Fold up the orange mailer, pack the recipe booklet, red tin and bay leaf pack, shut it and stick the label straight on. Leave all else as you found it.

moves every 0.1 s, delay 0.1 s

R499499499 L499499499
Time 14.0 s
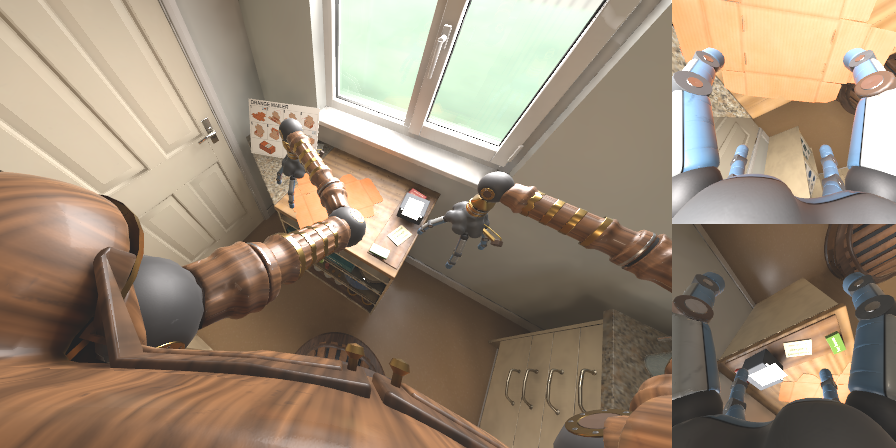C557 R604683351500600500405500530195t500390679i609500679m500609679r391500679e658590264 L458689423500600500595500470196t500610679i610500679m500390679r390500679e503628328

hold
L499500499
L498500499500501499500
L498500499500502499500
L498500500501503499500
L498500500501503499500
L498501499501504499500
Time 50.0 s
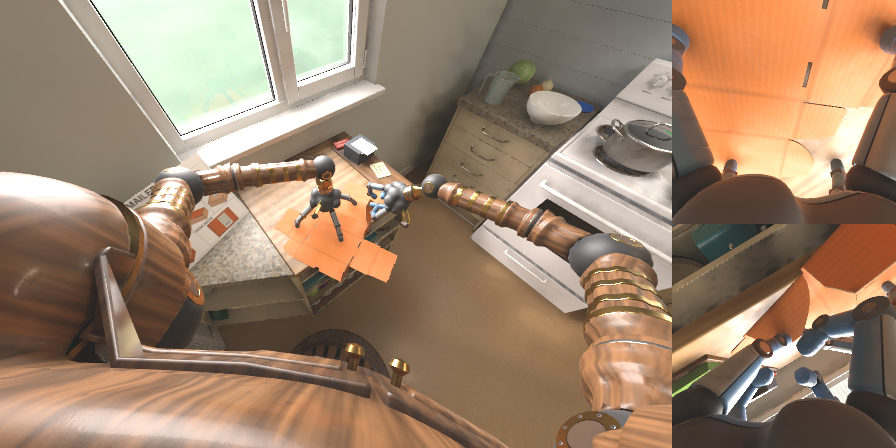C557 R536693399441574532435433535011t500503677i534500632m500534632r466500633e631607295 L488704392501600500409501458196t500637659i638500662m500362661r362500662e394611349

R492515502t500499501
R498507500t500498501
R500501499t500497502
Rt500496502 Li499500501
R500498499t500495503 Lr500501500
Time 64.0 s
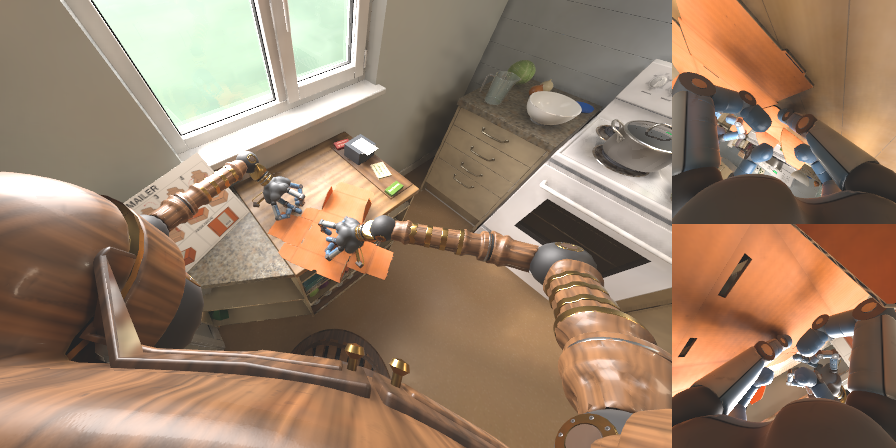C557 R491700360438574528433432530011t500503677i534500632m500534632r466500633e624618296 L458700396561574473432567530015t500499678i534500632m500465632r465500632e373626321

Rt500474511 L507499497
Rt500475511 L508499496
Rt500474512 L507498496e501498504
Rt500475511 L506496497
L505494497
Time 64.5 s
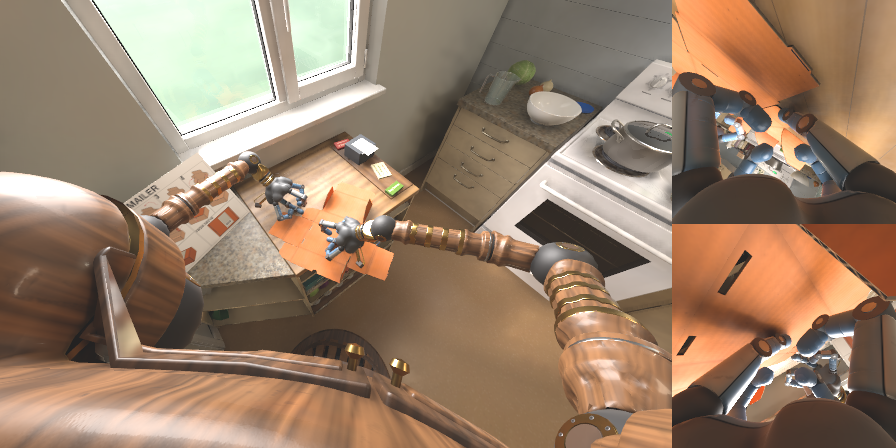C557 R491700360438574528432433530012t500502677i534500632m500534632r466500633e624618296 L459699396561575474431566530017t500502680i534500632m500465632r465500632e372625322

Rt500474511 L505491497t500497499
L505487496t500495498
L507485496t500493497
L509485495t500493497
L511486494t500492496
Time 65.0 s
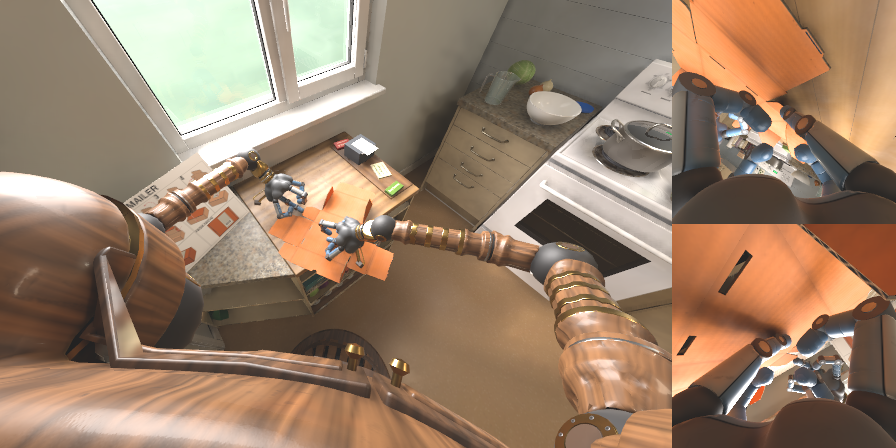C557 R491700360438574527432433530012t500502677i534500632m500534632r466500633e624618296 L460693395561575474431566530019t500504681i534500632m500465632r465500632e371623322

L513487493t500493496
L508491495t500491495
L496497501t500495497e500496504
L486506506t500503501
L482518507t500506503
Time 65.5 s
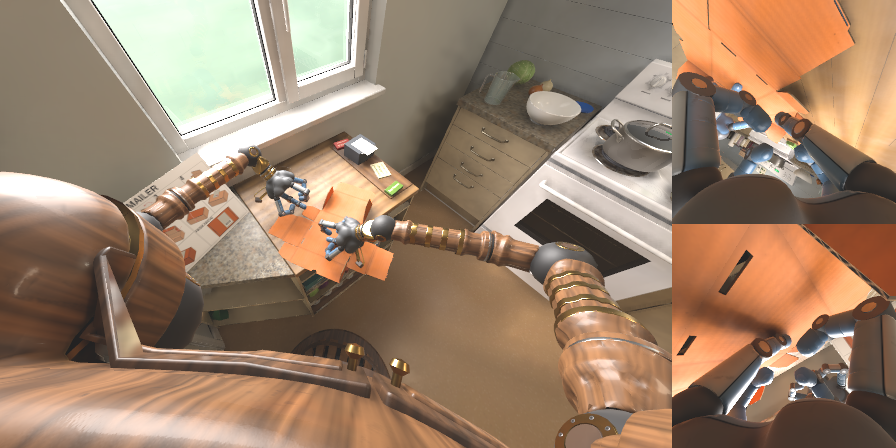C557 R491700360438574527433432530012t500502677i534500632m500534632r466500633e623618296 L461689395561575474431566530008t500492675i534500632m500465632r465500632e369621322

Rt500473511 L489523503t500507503
L499520499
Rt500474511 L507511497t500502501
Rt500472512 L510501495
L511493494e500497503
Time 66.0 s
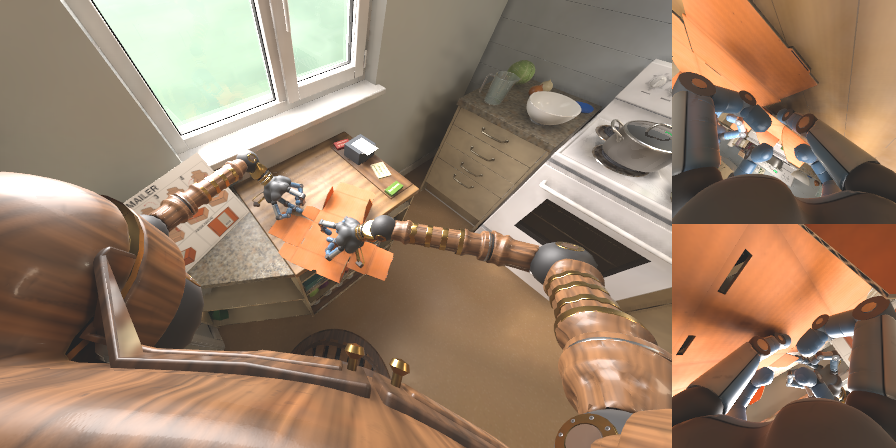C557 R491700360438574527432432530013t500501677i534500632m500534632r466500633e624618296 L459698396561574473432567529015t500500679i534500632m500465632r465500632e372625322

L512486494e498494504
Rt500473512 L515482494t500499500
Rt500474512 L519482492
Rt500475511 L516486492t500498499
Rt500478510 L508493495t500499499
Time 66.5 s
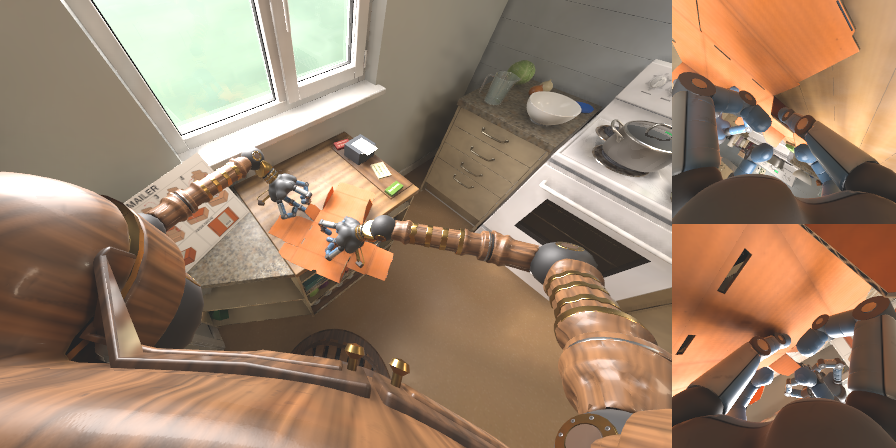C557 R491700360438574527433432530013t500501677i534500632m500534632r466500633e624618296 L467691392561575474431566530016t500501680i534500632m500465632r465500632e371623322

Rt500478510
Rt500480510 Lt500498499
hold
Rt500478510 L501499499
L507497497
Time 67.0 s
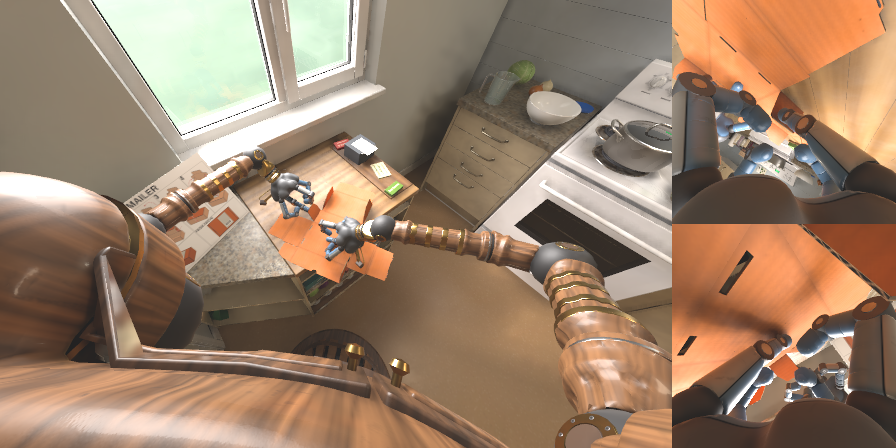C557 R491700360438574527432433530011t500503677i534500632m500534632r466500633e624618296 L467690392561575473432567530016t500501679i534500632m500465632r465500632e371624322

Rt500477510 L517494492t500498499
Rt500476510 L524495489e505501505
L526500488e507502506
Rt500475511 L525506489t500499499e509506504
L524512489e511510503
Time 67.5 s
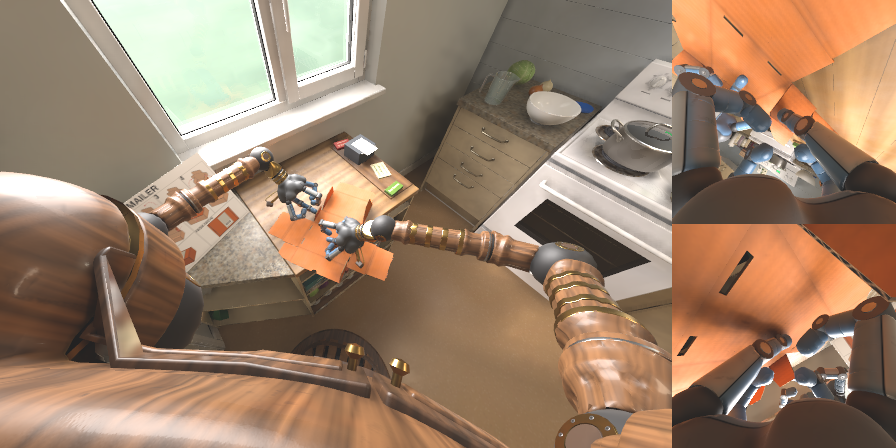C557 R491700360438574527432433530012t500503677i534500632m500534632r466500633e624618296 L477690387561575473431566530015t500499679i534500632m500465632r465500632e373625323

L519516491e511511502
Rt500474510 L514518493e511510501
Rt500474511 L509514495t500501500
Rt500474511 L504507498
Rt500477511 Lt500502501
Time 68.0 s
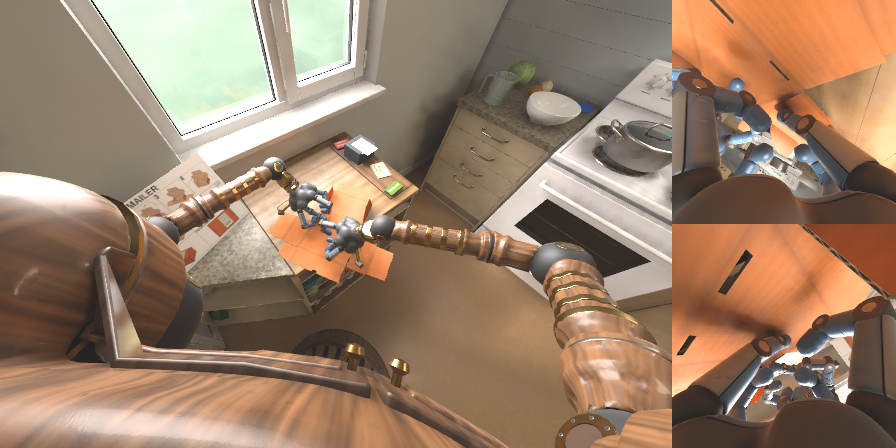C557 R491700360438574527432432530013t500502677i534500632m500534632r466500633e623618296 L485698384561574473432567530014t500498677i534500632m500465632r465500632e377629323

Rt500475511 Lt500500501
Rt500474511 Lt500500501
Rt500473511 Lt500501501
L499494500t500502501
Rt500472511 L496484501t500503501
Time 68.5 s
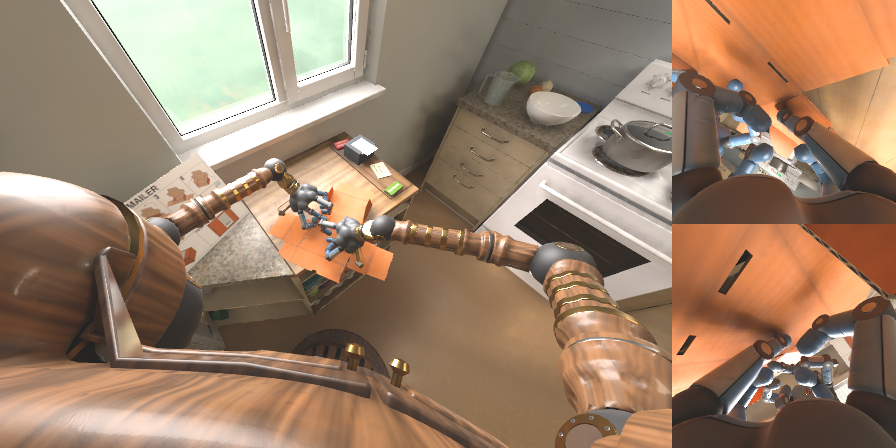C557 R491700360438574527433432530012t500502678i534500632m500534632r466500633e623618296 L485697384561574473432567530014t500498678i534500632m500465632r465500632e377629323

L490474504
L481468507e488483505
Rt500474511 L471469509e485482502
L461476510t500499500e484485497
L458485501e483490489
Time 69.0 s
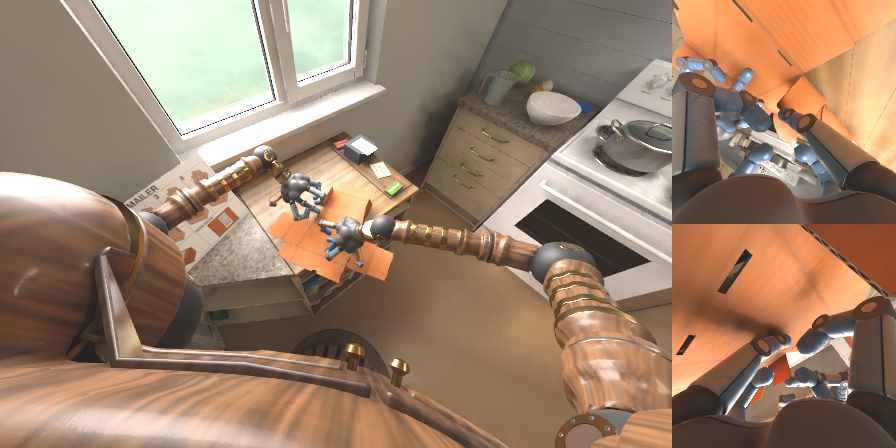C557 R491700360438574527433432530013t500501677i534500632m500534632r466500633e624618296 L475683388561575474431566530016t500501679i534500632m500465632r465500632e369621322

Rt500475511 L457492487e479495477
Rt500476511 L459498474e478499469
Rt500477511 L461501469e478500465
L464505466e481502464
L469512464e485505462
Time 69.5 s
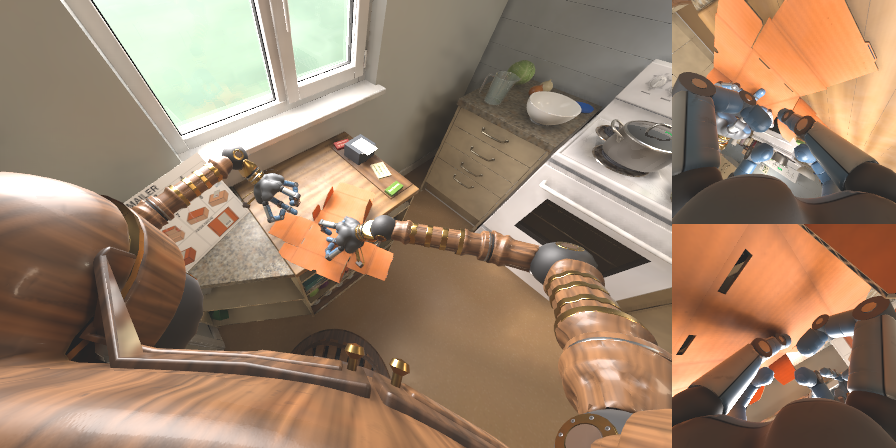C556 R491700360438574528432432530012t500502678i534500632m500534632r466500633e624618296 L452681378561575474432567530015t500500679i534500632m500465632r465500632e357620303

L474518463e489506463
Rt500475510 L477520463e491506464
L481518468
Rt500474511 L485514475
Rt500478511 L491508484
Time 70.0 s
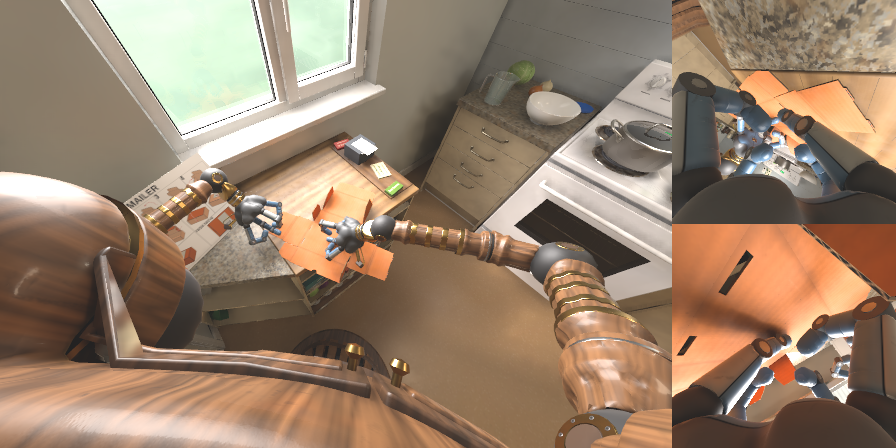C556 R491700361438574528432432530013t500502677i534500632m500534632r466500633e624618296 L439690361562574474432567530015t500500679i534500632m500465632r465500632e352624284

Rt500479510 L497503493
Rt500475510
Rt500475510
Rt500474511
Rt500477511 L502504499500501500500
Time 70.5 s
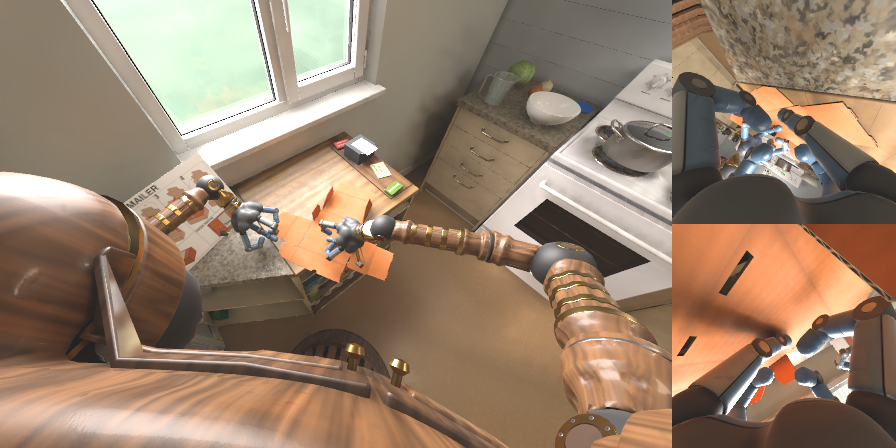C556 R491700360438574527433432530012t500502677i534500632m500534632r466500633e624618296 L437692358561574473432567530015t500500679i534500632m500465632r465500632e351624282

Rt500478510 L505512498
Rt500477510 L507518497500501500500
Rt500476510 L507518497500501500500
Rt500477511 L507513497
Rt500479510 L507506497
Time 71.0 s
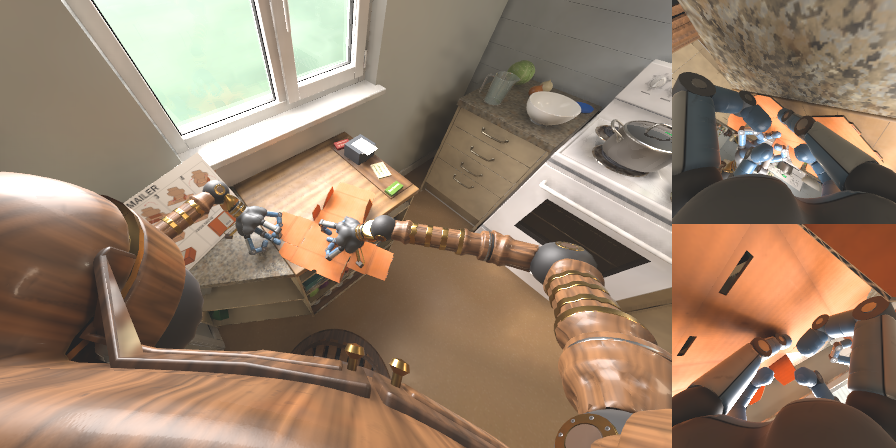C556 R491700361438574527432433530012t500502676i534500632m500534632r466500633e624618296 L439699357561574472432567530015t500500679i534500632m500465632r465500632e354628283

Rt500480510 L507501496
Rt500478510 L507499496
L507499496e500498504
Rt500477510 L506498497t500501500e499498504
Rt500477510 L506496498
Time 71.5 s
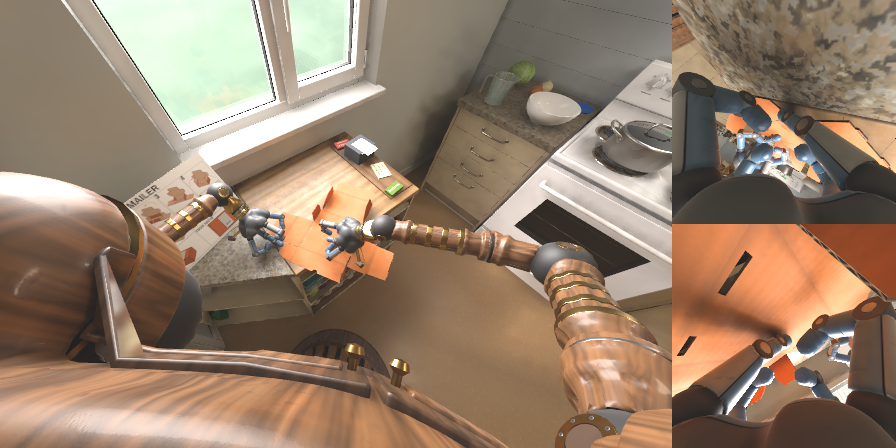C556 R492700361439574527432433530012t500503677i534500632m500534632r466500633e624618296 L442700356561575472432567531016t500501679i534500632m500465632r465500632e354627283

L505494498
Rt500478510 L505491498t500497498
Rt500479510 L505488497
L507486497
L510485496
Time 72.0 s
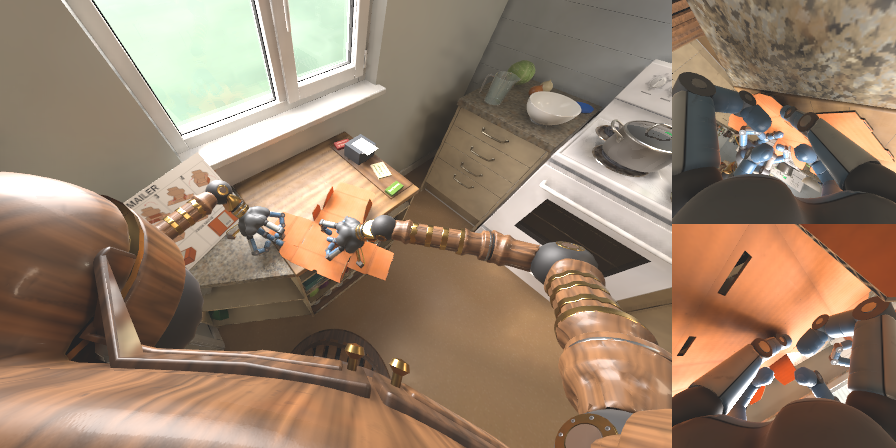C556 R492700360438574527432433530012t500503677i534500632m500534632r466500633e624618296 L442695356560575473432566531020t500505681i534500632m500465632r465500632e353626283

Rt500478510 L512485495
Rt500477510 L514487494t500495498
L508492497t500495498
Rt500476510 L496497502t500497499
L487506506t500499500
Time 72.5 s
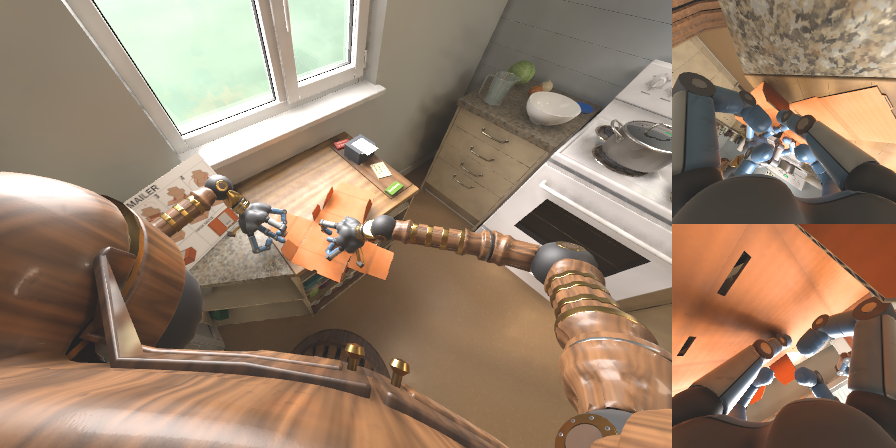C556 R491700361438574527432433530012t500503677i534500632m500534632r466500633e624618296 L445689355560575472432566531013t500498678i534500632m500465632r465500632e352625284

L483518507t500502501
Rt500479510 L489523504t500503502
Rt500478510 L499520500t500503501e504504503
L506512497e503502503
Rt500481510 L509502495
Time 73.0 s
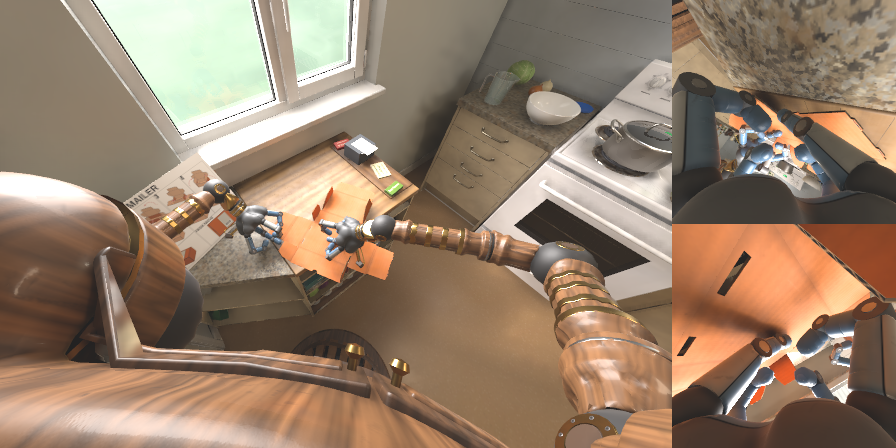C556 R491700360438574527432433530012t500502677i534500632m500534632r466500633e624618296 L440698357561574472433567531015t500499679i534500632m500465632r465500632e354627284

L511493494
Rt500482509 L513486493
Rt500480509 L510486495
Rt500479510 L505492497
hold
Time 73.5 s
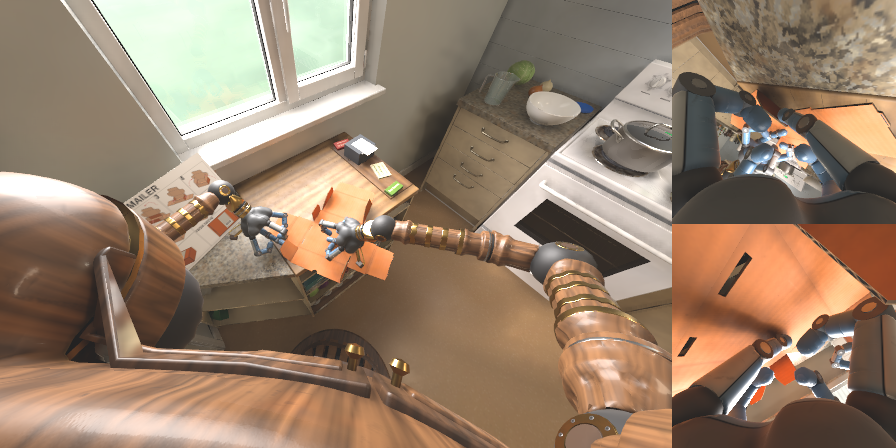C556 R491700361438574527432433530011t500503676i534500632m500534632r466500633e624618296 L445694354561575472432567531016t500501679i534500632m500465632r465500632e353627283

Rt500480510
Rt500479510 Lt500499500
Rt500478510 L505496497
L514489494
L521486490t500498499
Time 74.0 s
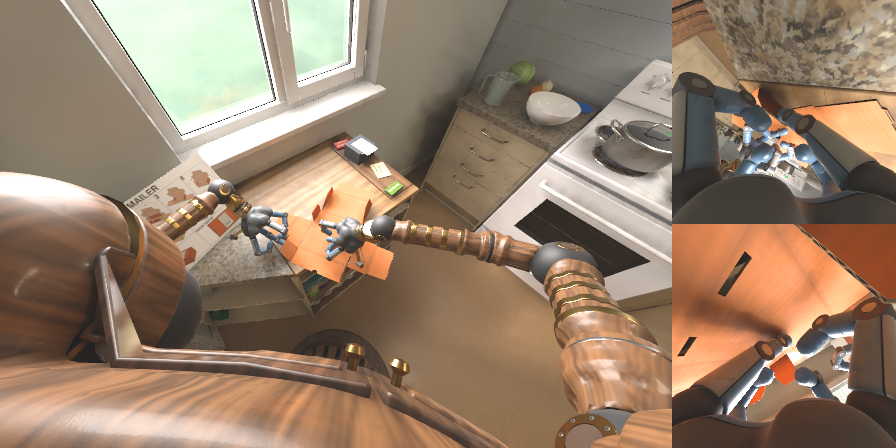C556 R491700360438574527432433530011t500503677i534500632m500534632r466500633e624618296 L447693353561574472432567531016t500501679i534500632m500465632r465500632e353627283

L524488489
Rt500477510 L525493488
L526500488t500498499
Rt500476510 L525507488e506507505
L524512489e507508505
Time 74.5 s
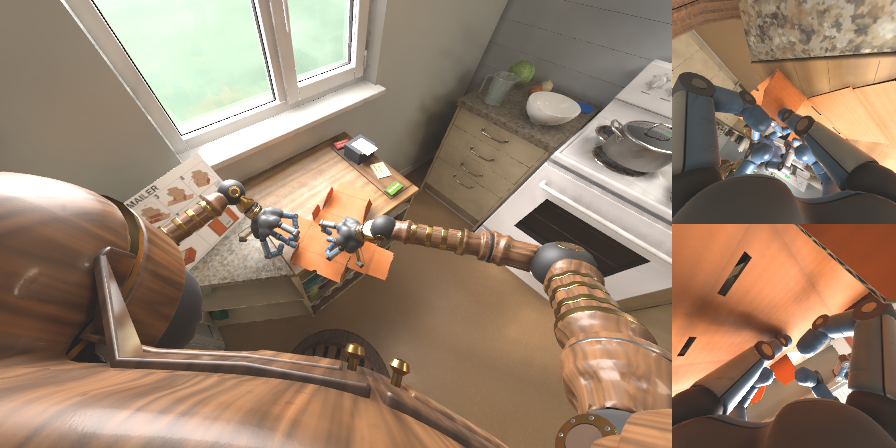C556 R491700361438574527432433530011t500503677i534500632m500534632r466500633e624618296 L460690348561574472432567531015t500500679i534500632m500465632r465500632e355629284

Rt500475511 L519516491e509510502
L514518493e509511500
Rt500475511 L508514495t500501500
Rt500474511 L504506497
Rt500473511
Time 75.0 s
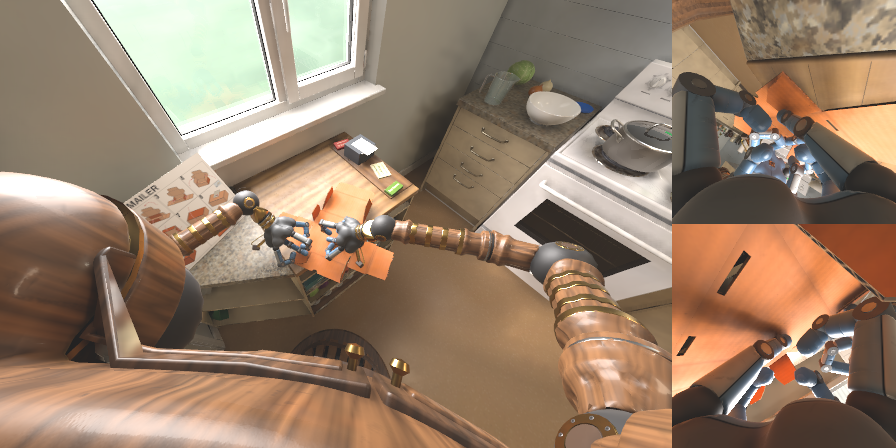C556 R491700361438574527432433530012t500503677i534500632m500534632r466500633e624618296 L468697344561574472432567531013t500498678i534500632m500465632r465500632e359633284

Rt500473511 Lt500502501
Rt500473511
Lt500502501
Rt500473511 L498494500t500502501
L496483502t500502501
L488472505t500502501
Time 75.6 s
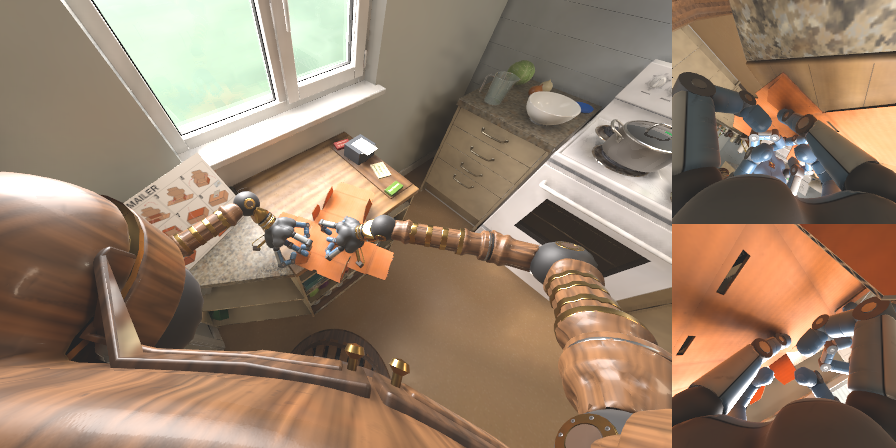C556 R491700361438574527432432530013t500502677i534500632m500534632r466500633e624618296 L467695344561574472432567531015t500500678i534500632m500465632r465500632e357632284

Rt500474511 L478466509
Rt500475511 L468470516t500500501
L461479524500499500500t500499500
L461490532500496500500
Rt500474511 L466499538499493500500t500499499e498492511
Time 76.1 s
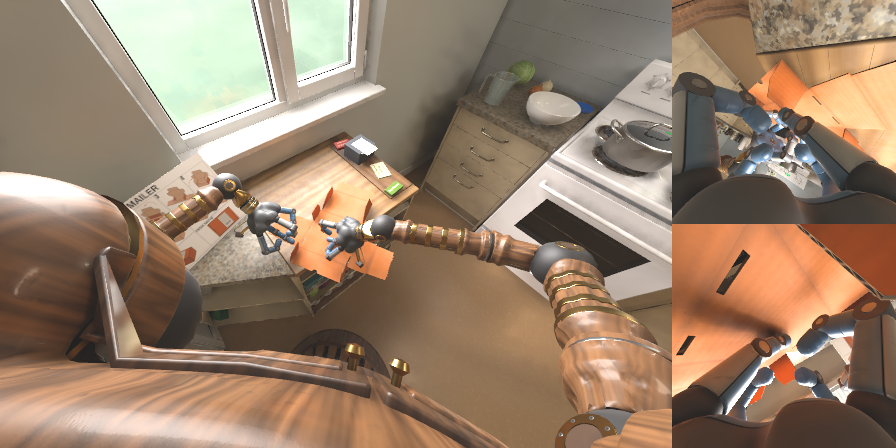C556 R491700361438574527432432530013t500502677i534500632m500534632r466500633e624618296 L451681354561575474431566530016t500501679i534500632m500465632r465500632e352624285

L470505542499492500500e501495515
L471509543500491500500e503498515
L471514541501491501500e504500513
L471518538501491501500e505501512
L475518532501491501500
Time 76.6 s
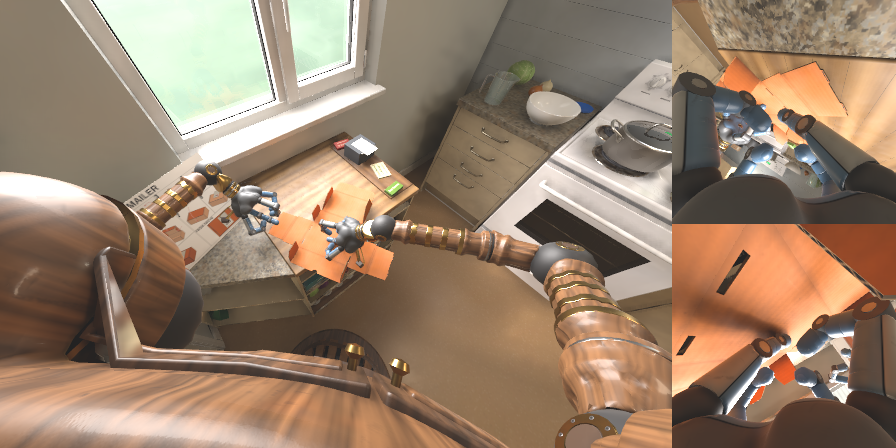C556 R491700361438574527432433530013t500502677i534500632m500534632r466500633e624618296 L434686377565574482428567518015t500500679i534500632m500465632r465500632e353623293

Rt500475511 L481515524501493502500
L488509514501495502500
L496504505
hold
hold
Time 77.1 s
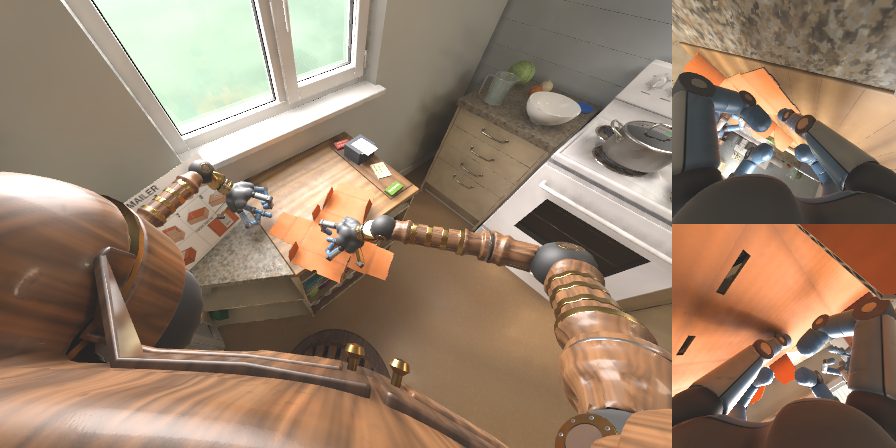C556 R491700360438574527432432530013t500502678i534500632m500534632r466500633e624618296 L427692386565575488426566512015t500500679i534500632m500465632r465500632e355624295

Rt500474510
hold
Rt500474511
Rt500472512
Rt500473512 L501500500
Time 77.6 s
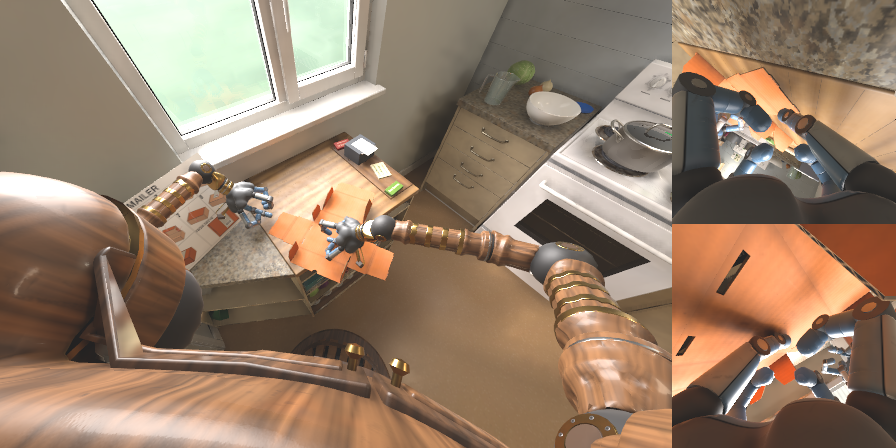C556 R491700360438574527432433530013t500501677i534500632m500534632r466500633e624618296 L427692386565575489426566512015t500500679i534500632m500465632r465500632e355624294

Rt500476510
Rt500478510
Rt500479510
Rt500480510 L500500498
L502507497
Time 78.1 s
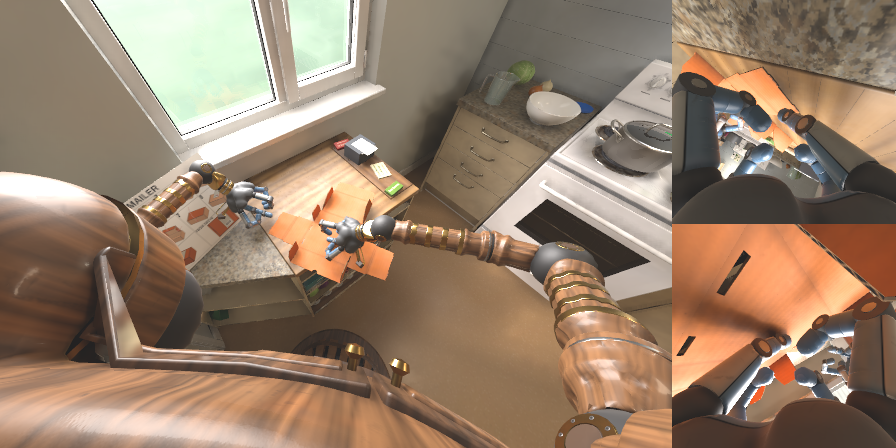C556 R491700360438574527432433530012t500503677i534500632m500534632r466500633e624618296 L427692386565575489426566512015t500500679i534500632m500465632r465500632e355624294

Rt500477510 L503515496
L504518496500500499500
L503515496e504506498
Rt500476510 L505509496500499500500e501503499
Rt500475510 L506502496
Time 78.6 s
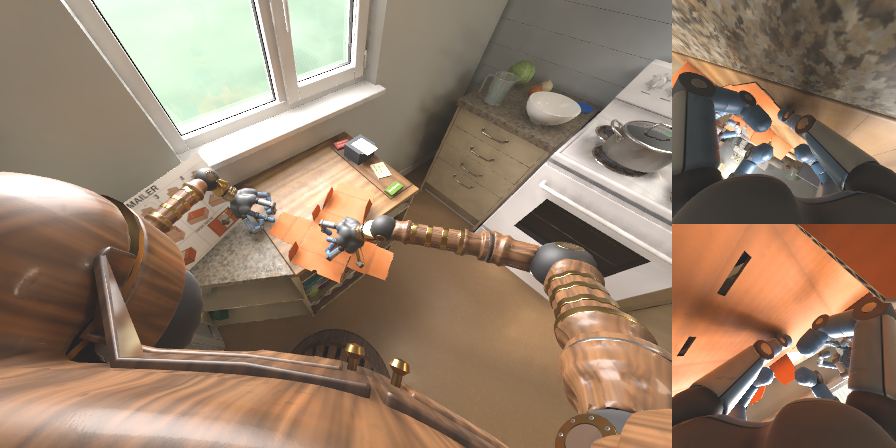C556 R491700360438574527432433530012t500503677i534500632m500534632r466500633e624618296 L429700385566575489426566512015t500500678i534500632m500465632r465500632e357627293

Rt500475511 L507500496
Rt500477511 L508499496
L507498496
Rt500476510 L507497496
Rt500475510 L506495496
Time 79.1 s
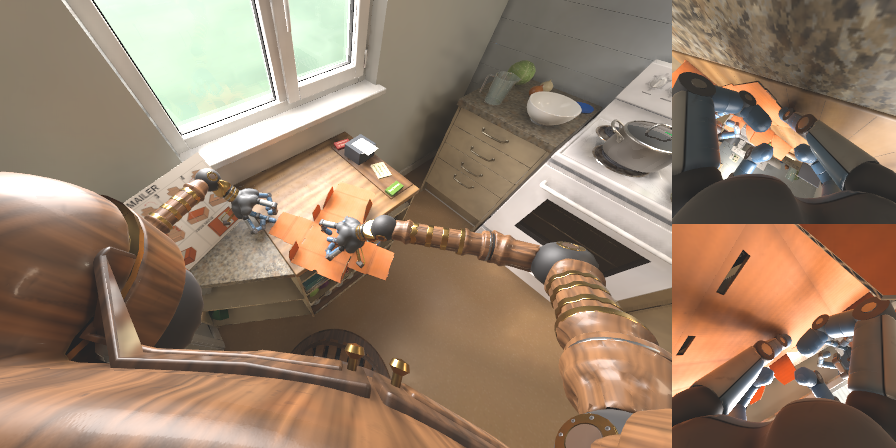C556 R492700360439574527432433530012t500503677i534500632m500534632r466500633e624618296 L430699384565575490426566512019t500503680i534500632m500465632r465500632e357627292

Rt500474511 L506492496t500496498
Rt500476511 L507488496t500494497
L509484496t500492496
Rt500475510 L513481494t500490495
Rt500474510 L517479493t500489494e497494501
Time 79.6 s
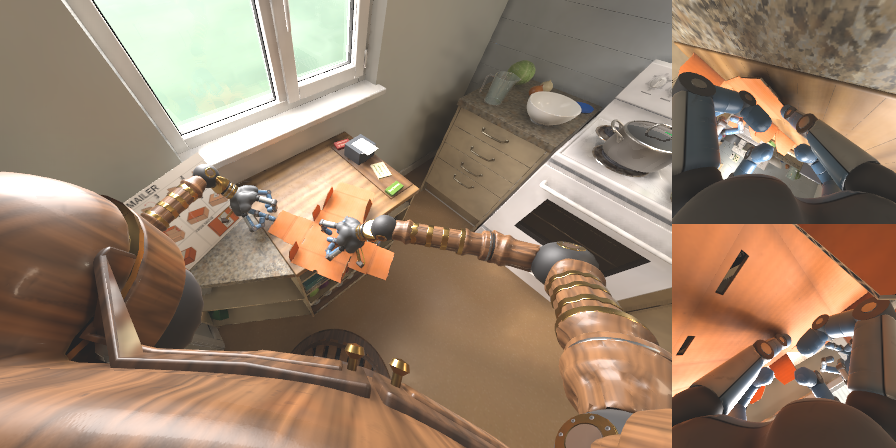C556 R492699360439574527432433530013t500502678i534500632m500534632r466500633e625618296 L432691383564576490425565512020t500505681i534500632m500465632r465500632e355625292

L521477491t500490494e497494501
Rt500478510 L524476490t500494496e498496501
Rt500477511 L524475490t500500499e498497501
Rt500477511 L523474490t500504503e497496501
Rt500480510 L524476488t500505503e498497502
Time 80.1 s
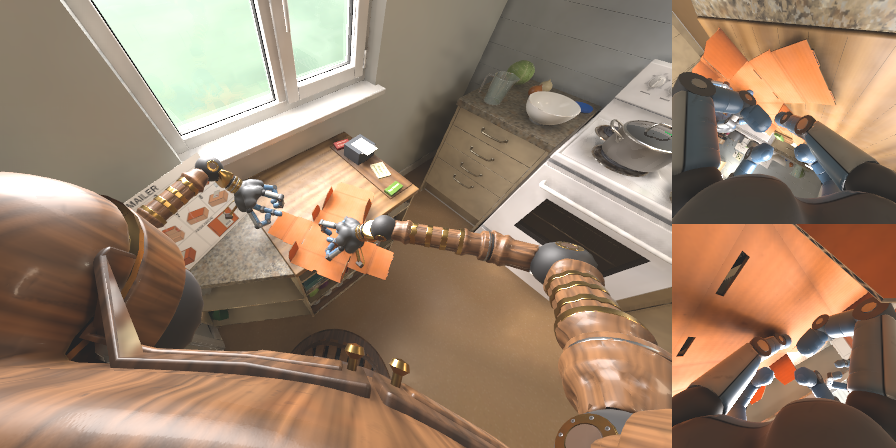C556 R491700360438574527432433530012t500502677i534500632m500534632r466500633e624618296 L443679379565575490425566511011t500496676i534500632m500465632r465500632e352622292

Rt500479510 L525479488t500504503e500498503
L527484488e502501504
Rt500477510 L526488488e503502504
L517493492e502502503
Rt500476510
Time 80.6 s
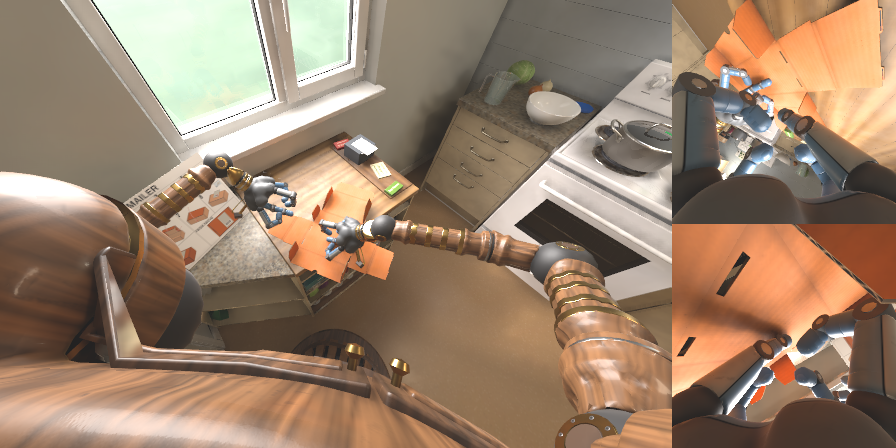C556 R491700360438574527432433530012t500503677i534500632m500534632r466500633e624618296 L455671373565575490426566511015t500500679i534500632m500465632r465500632e352621293

hold
Rt500477510 L500500499
Rt500479510 L499500500
Rt500477510 L492502503
Rt500478510 L482504507501500501500
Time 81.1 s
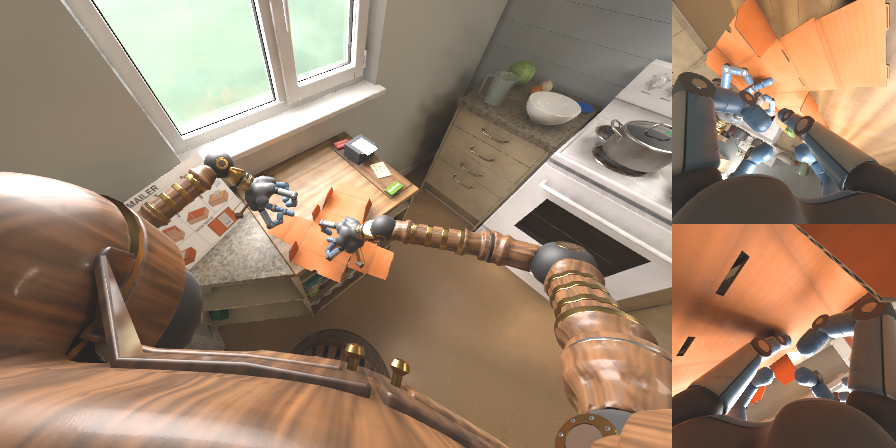C556 R491700360438574527432433530012t500502677i534500632m500534632r466500633e624618296 L454671374565575489426566512015t500500679i534500632m500465632r465500632e353621293

Rt500481509 L471507512
Rt500483509 L464510515500500501500e496494500
L462518515500500501500e498496501
Rt500484509 L465525514e501501502
Rt500481509 L470532512e505506503
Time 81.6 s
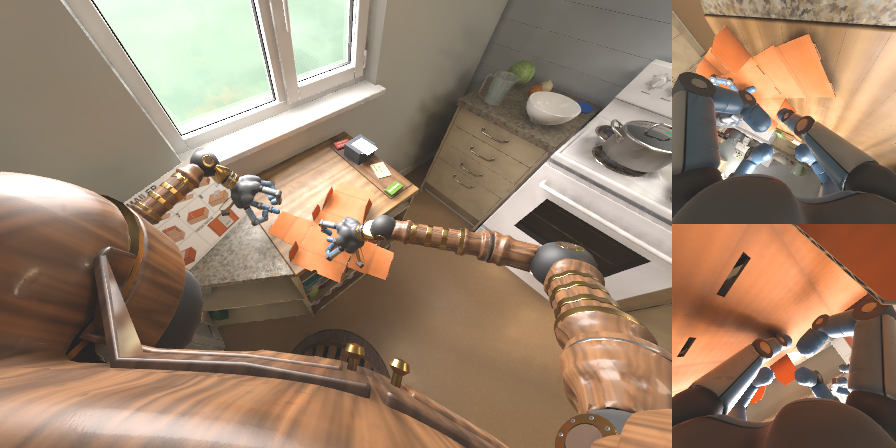C556 R491700360439574527432433530011t500504677i534500632m500534632r466500633e624618296 L436680382565576490425566512015t500500679i534500632m500465632r465500632e352620292

Rt500480509 L476537510e507509504
Rt500479510 L485536506e508511503
L493531502e508511502
Rt500481510 L499524500500499500500e508510501
Rt500479509 L502518499500499499500e507508501
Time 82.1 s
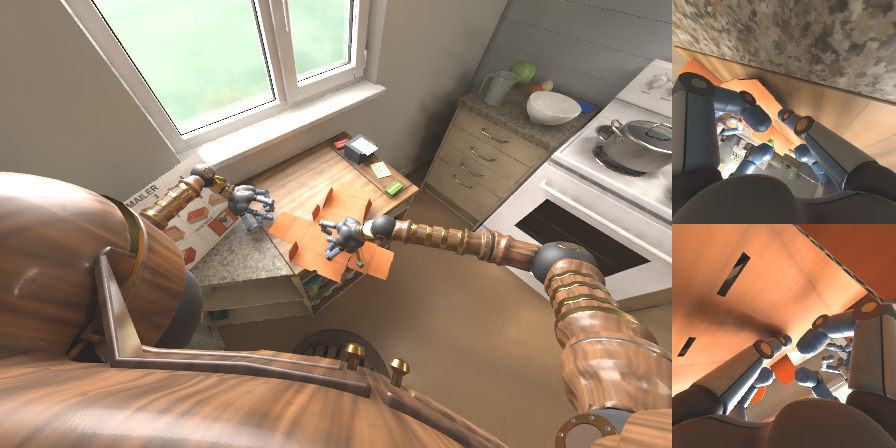C556 R491700360439574527432433530011t500503677i534500632m500534632r466500633e624618296 L428697385565575490426566511015t500500679i534500632m500465632r465500632e356626293

Rt500479509 L505509497
Rt500479509 L508501496
Rt500479510 L507496496
Rt500480510 L506492497
L507489497t500500499
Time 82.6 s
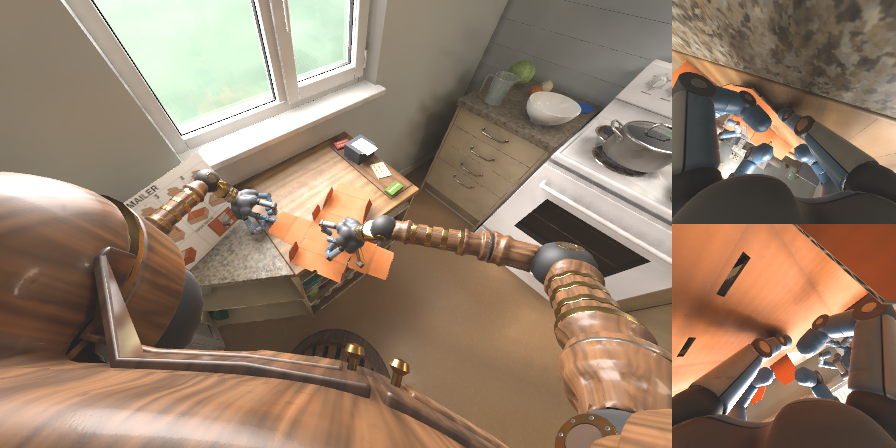C556 R492700360439574527432433530012t500503677i534500632m500534632r466500633e624618296 L430698384566575490426566511017t500501680i534500632m500465632r465500632e357627292

Rt500478510 L508486496
L510485495t500499499
L509485495
Rt500477510 L511486495t500498499
Rt500476510 L513487494e498497501
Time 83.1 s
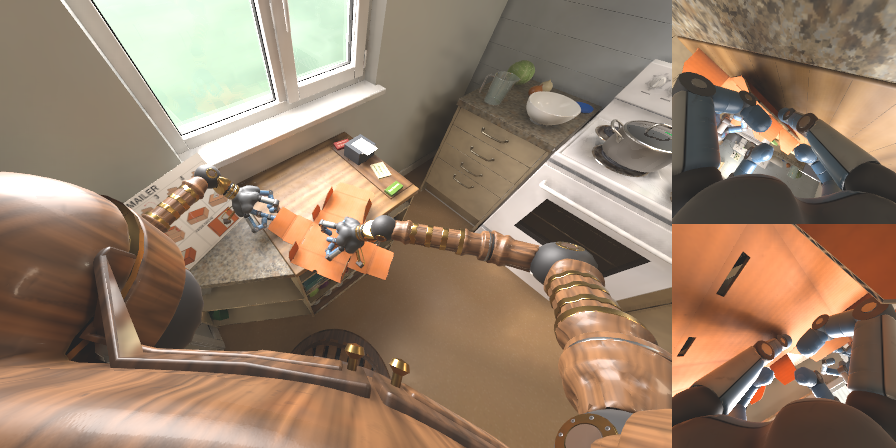C556 R491700360438574527432433530011t500503677i534500632m500534632r466500633e624618296 L435691382565575490426566511016t500501679i534500632m500465632r465500632e355626291

L517486492e497496501
Rt500475510 L520484490t500498499
Rt500475511 L523481489
Rt500477510 L525481489t500497499
Rt500476511 L527482489
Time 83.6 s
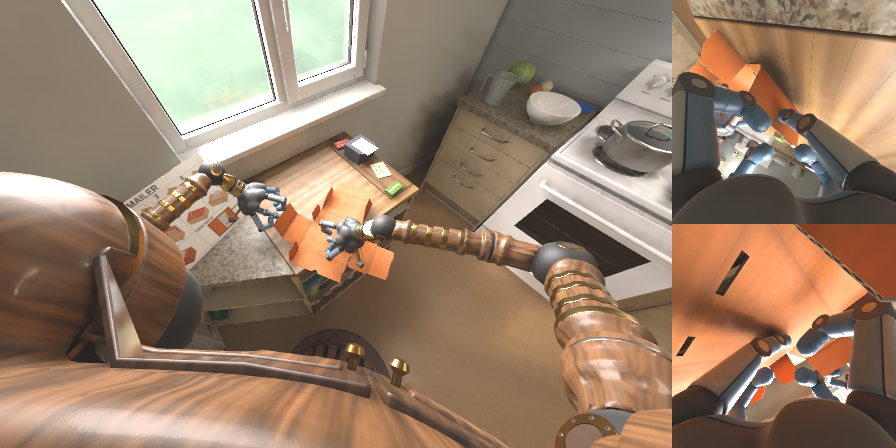C556 R491700360438574527432433530013t500502677i534500632m500534632r466500633e624618296 L446682377565575490426566511014t500499678i534500632m500465632r465500632e354624290

Rt500478510 L525483489t500499500
L516489493
Rt500479510 Lt500501501
L501500499t500502501
Rt500478510
